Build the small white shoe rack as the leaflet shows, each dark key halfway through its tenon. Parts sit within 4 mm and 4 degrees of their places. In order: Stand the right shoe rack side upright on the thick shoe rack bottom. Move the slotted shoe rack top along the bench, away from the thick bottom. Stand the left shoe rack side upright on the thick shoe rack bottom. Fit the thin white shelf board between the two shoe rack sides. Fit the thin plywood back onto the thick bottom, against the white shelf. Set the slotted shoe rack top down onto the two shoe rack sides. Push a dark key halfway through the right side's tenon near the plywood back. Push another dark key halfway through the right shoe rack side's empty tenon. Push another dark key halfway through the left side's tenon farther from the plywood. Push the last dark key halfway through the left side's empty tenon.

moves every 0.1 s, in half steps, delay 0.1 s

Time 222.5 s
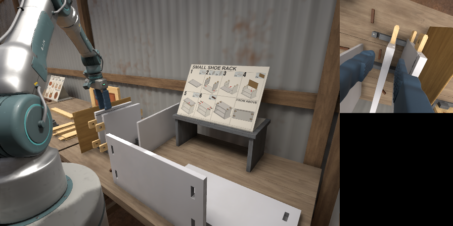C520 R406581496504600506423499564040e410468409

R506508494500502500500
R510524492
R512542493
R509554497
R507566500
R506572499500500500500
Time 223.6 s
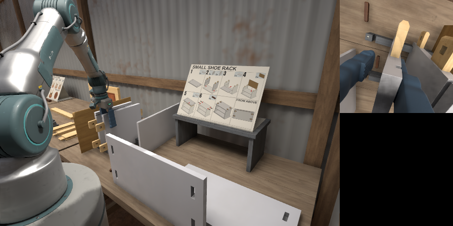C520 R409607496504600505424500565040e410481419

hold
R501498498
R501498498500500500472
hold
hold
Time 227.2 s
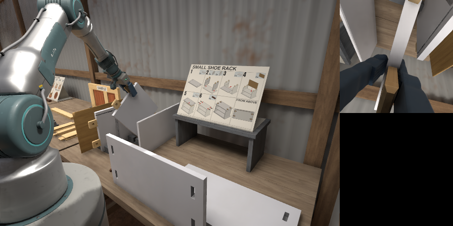C520 R439572531536583543424499565018e415477417

R501484498
hold
hold
hold
hold
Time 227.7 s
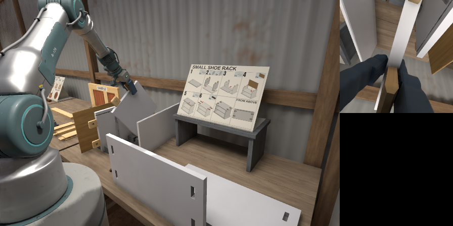C520 R439570531535584541424499565018e416477417

R503472492502498497500
R506448484504496498500
R510416473504494498500
R520400463504494498500
R530386458502494497500
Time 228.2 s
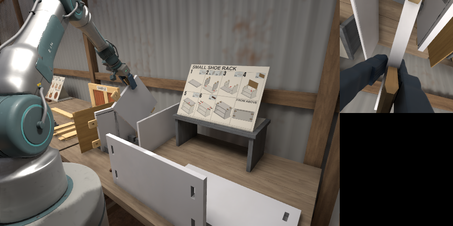C520 R441559528534583544422499562018e417471412

R539382452501496498500
R548382443500498500500
R549388437499498502500
R555394428496498502500
R558400423495498504500
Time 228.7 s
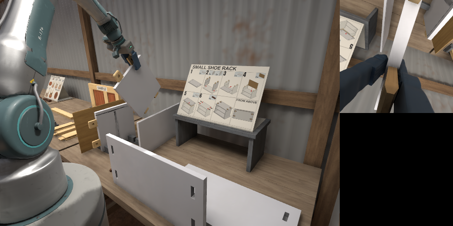C520 R451531515532584544420499559018e421456395

R564412418495498504500
R569424411495498504500
R575440406492498504500
R581456400492500504500
R586476399492502504500
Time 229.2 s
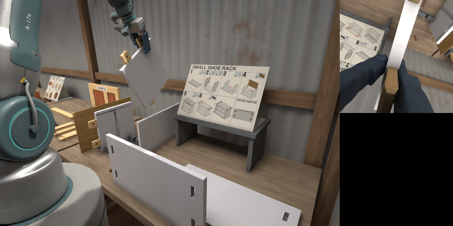C520 R468513492526588540418498557018e426446376

R589492398492502502500
R590506401492502502500
R590516401491504503500
R587522402491504503500
R587526402491504503500
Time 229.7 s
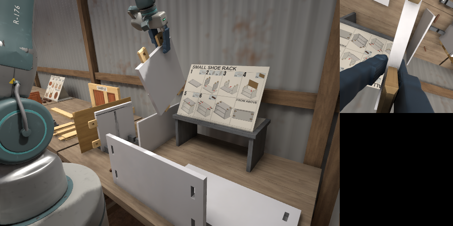C520 R492514467523591533419499559018e430442363

R582528401491504503500
R581530400491504503500
R580532402492502502500
R578534401493502503500
R576536399492504504500
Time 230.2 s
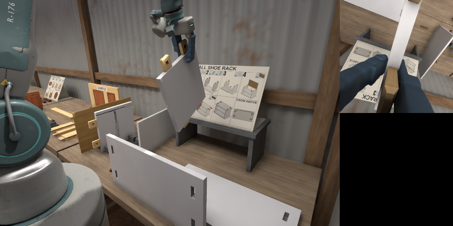C520 R514523442520594527420500560018e435442357

R575538398492504504500
R574538400493502503500
R571540401493502503500
R567540398493504503500
R569542399493504503500
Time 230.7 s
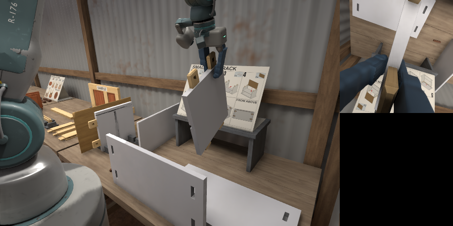C520 R534535416517596522421500562018e443443354

R569542399
R567544398494502501500
R566544400496502502500
R566544400496502502500
R566546400496504502500
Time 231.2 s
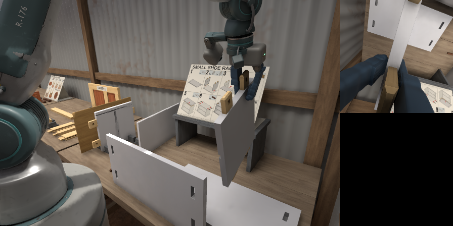C520 R552548390515597520422499563018e456447351

R564548401
R558552409
R549552419497502498500
R533552443
R518548466
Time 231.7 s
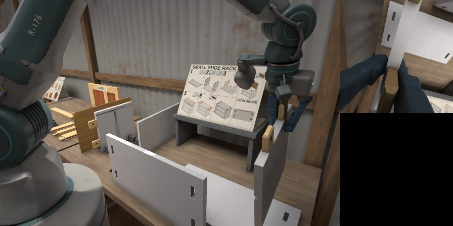C520 R568562366516597518423501564018e472455344

R506540484
R499526494
R496510499
hold
hold
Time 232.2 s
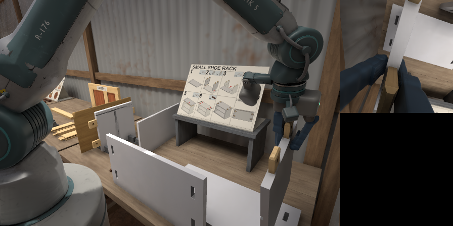C520 R570571364516597517424501565017e478459343

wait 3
R494494498
hold
R494492498
hold
hold
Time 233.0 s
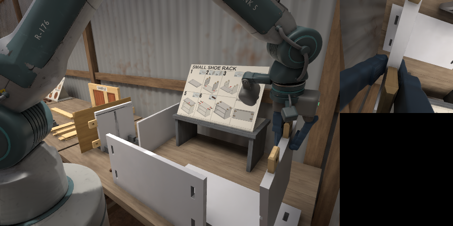C520 R569571364516597517424501565017e477459343

hold
R503502492
R510510485
R516518479
R513518480497500501500
R507518486
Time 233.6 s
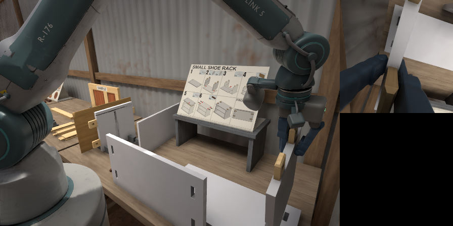C520 R572575361516597517424501565018e480461342

R502516494
R498514496
R498510499
R504508505496500502500
R508508513491500506500
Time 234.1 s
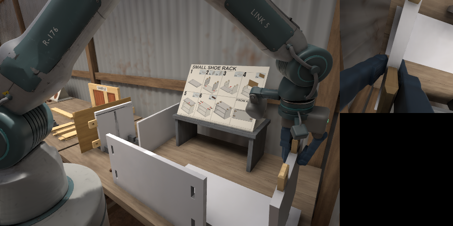C520 R574580360516597517424501564017e484464342

R514510522489500509500
R519512525488500511500
R520514528486500510500
R518514527487500508500
R517514525490500508500
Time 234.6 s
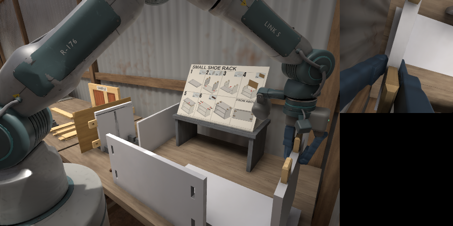C520 R579585366506600505424501564017e491473348

R519516522490500508500
R517518521491500506500
R514516519493500507500
R510510514495500504500
R505508511496500502500
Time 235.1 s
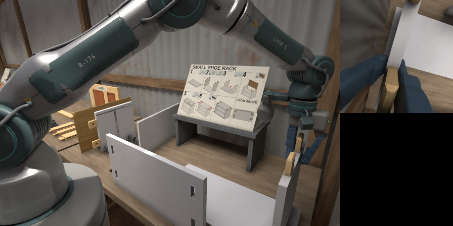C520 R584590372497600496424501564018e499485355

R501504506
R501502503500500500500
hold
hold
hold
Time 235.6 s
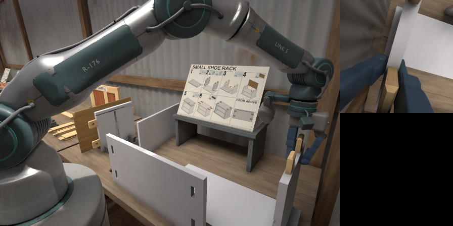C520 R585591373496600494423501564018e501489357

R498502499501500498522
hold
hold
hold
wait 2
R496496499
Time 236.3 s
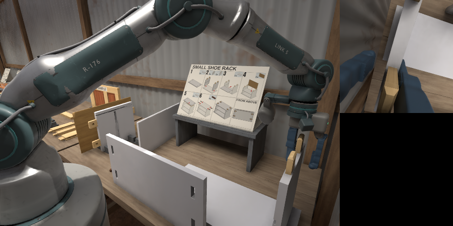C520 R585592373496600494423501564040e501489357

hold
hold
hold
R496480499
R492460502501500498500
R493430503
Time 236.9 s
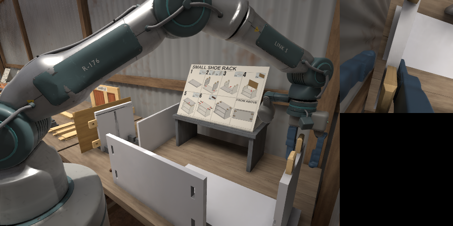C520 R585590374497600495423501564040e501488357

R496408502
R501398503
R499404504
R494424506499502502500
R484446506499508502500
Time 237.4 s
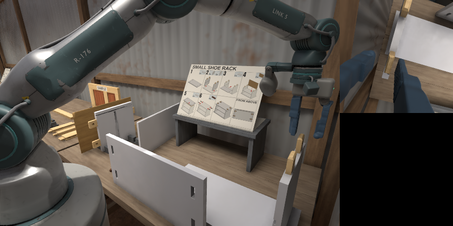C520 R585569375498600495423501564040e496481356

R458468508499520502500
R432484512499534502500
R401498518497546501500
R383506521496554499500
R373510521496556499500
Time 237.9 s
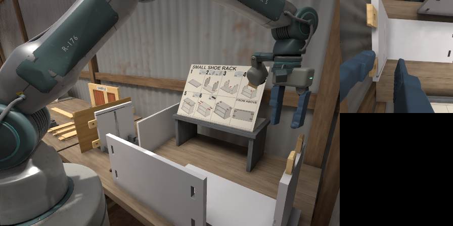C520 R569563379495600494444502583040e487470356

R371512520498558499500
R371514520499558497500
R371514520499558497500
R370516519499556497500
R368518518499556497500
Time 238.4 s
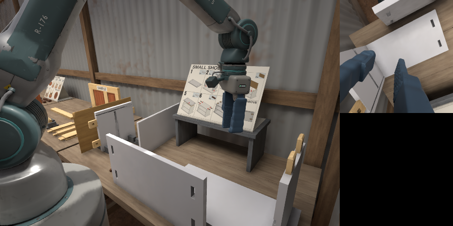C520 R536567385495600496493504600040e466453357

R369518516501556496500
R370518515501556496500
R373520514501554496500
R377522515503552495500
R391522512503548495500
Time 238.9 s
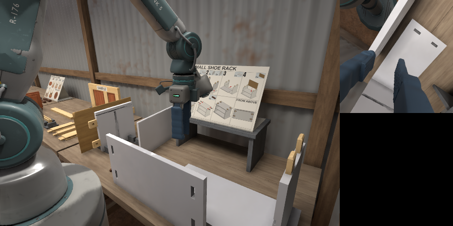C520 R503573390499600498542503591040e446444354

R408524508504540498500
R436530506503528499500
R460534502503518499500
R483536501
R494530498
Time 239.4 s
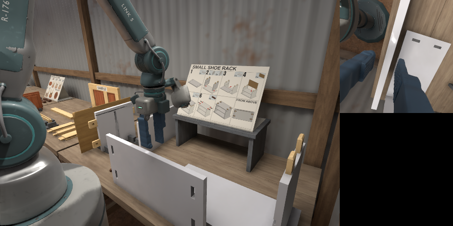C520 R485581392501600500566499576040e438442354

R498518499
hold
hold
R497496498500500500500
R497500498
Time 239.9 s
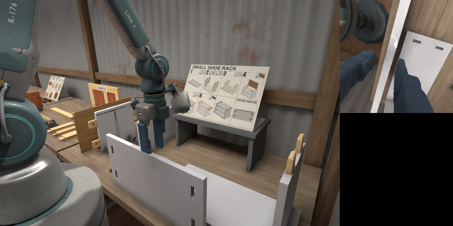C520 R485584392501600501565499576040e441443356

R493508500
R487520501
R481532507
R477544509
R474554514
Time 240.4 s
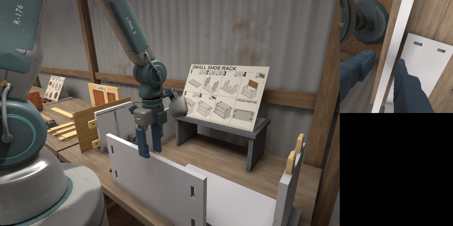C520 R483590393501600500566499576040e443444359

R473560516
R475560517
R476554515
R479542510
R483530508
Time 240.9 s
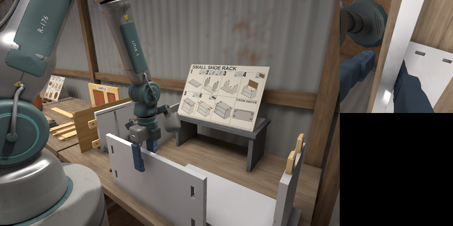C520 R477605397501600500566499576040e451451372

R491514503
R496504499
hold
R498498499500500500460
hold
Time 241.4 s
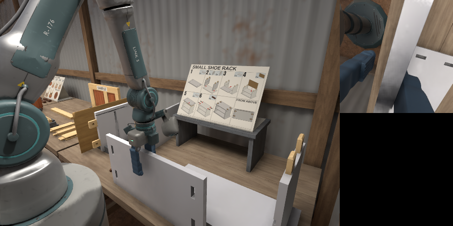C520 R475609398501600501565499576040e454454376

hold
hold
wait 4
R498488499
R498480499
R497470498
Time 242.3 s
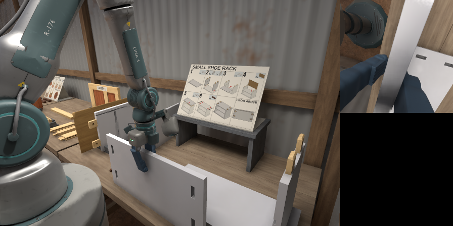C520 R475609398501600500565499576018e454454376

R497466498
R497466498
hold
hold
hold
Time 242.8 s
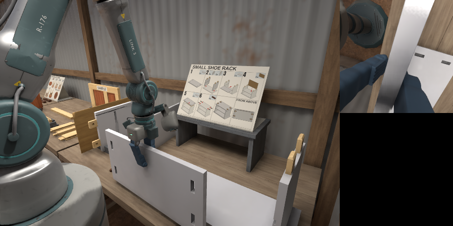C520 R475603398501600501565499576018e450450372

hold
hold
R486490510
R470488523
R450488539
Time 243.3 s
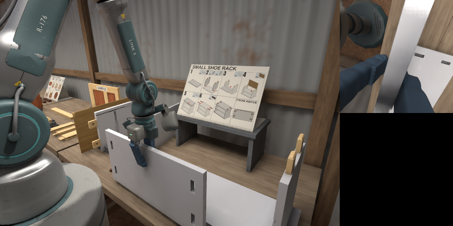C520 R475603399501600501566499576018e449450372

R435488551
R420490562
R412490571
R408492573
R407492575
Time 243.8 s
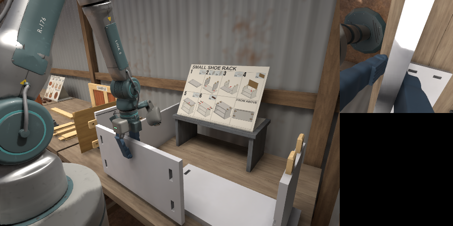C520 R458603413501600500566499575018e439451380

R407492575
R410490574
R410490574
R410492574
R414494572
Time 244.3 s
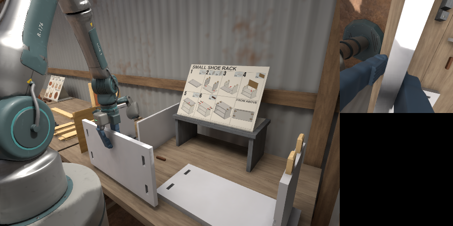C520 R434603433501600500566499575018e425453390

R422494566
R436496553
R449498541
R468500527
R482502517
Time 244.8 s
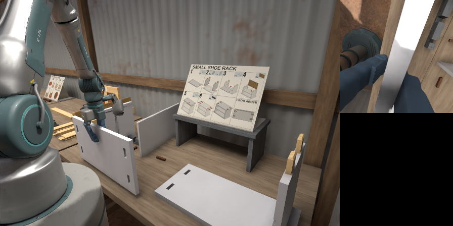C520 R415604449501600500566499575018e415458398

R493504507
R497502501
R501502496
R502500497
R502498497
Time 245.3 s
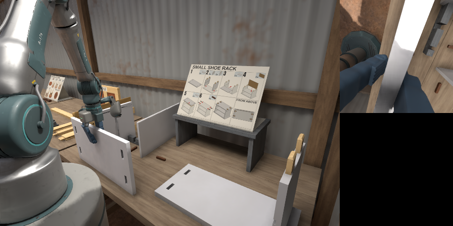C520 R412607452500600501565499576018e413461401

R501502498500500500522
hold
hold
R502500497
hold
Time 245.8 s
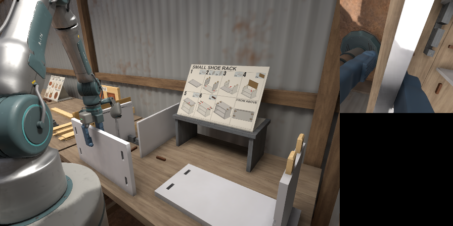C520 R412608452500600501565499576039e413462402

hold
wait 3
R502498497
R503498495
hold
hold
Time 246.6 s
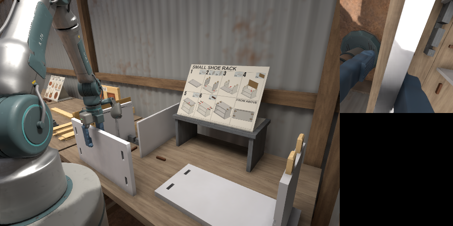C520 R412609452500600501565499576040e413462402

hold
R504488501
R508476503
R506456502
R503440499
